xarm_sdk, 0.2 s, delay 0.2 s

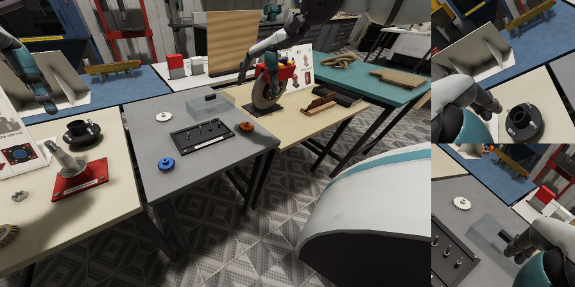R 519 -541 224, 0 0 -100, 100 -1 0, 119, tips 21 -13 152, 30 129 154, 6 130 154. L 797 -5 263, 0 0 -100, -100 0 0, 119, tips 22 14 152, 30 -130 154, 6 -130 154. Base. Camera 233 -58 444, 52 -51 -68, -70 -72 0
right.set_servo_cartesian([519.4, -540.6, 223.6, 179.9, -0.1, 89.3])
right.set_gripper_position(850)
right.move_thumb(21.3, -13.3, 152.0)
right.move_index(29.9, 129.2, 153.7)
right.move_middle(5.7, 130.0, 154.5)
left.set_servo_cartesian([796.6, -4.8, 263.0, -179.9, 0.0, -90.0])
left.set_gripper_position(850)
left.move_thumb(21.5, 13.6, 151.9)
left.move_index(29.9, -129.6, 153.6)
left.move_middle(5.8, -130.2, 154.5)
base.move(0.0, 0.0, 0.0)

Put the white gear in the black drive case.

right.set_servo_cartesian([578.9, -505.6, 201.4, 180.1, -0.1, 82.9])
right.set_gripper_position(676)
right.move_thumb(21.5, 2.3, 153.0)
right.move_index(29.9, 114.0, 154.8)
right.move_middle(5.8, 113.8, 154.5)
left.set_servo_cartesian([797.8, -4.6, 261.9, -180.0, 0.0, -90.0])
